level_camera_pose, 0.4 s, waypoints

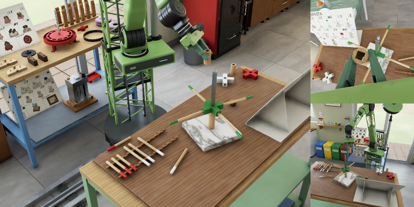R 202 778 1419, 64 70 -30, -45 3 -89, 28. Base. Camera 1972, -2 58 81, 100 4 0
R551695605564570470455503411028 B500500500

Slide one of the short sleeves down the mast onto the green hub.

R556690588560571463447500415000
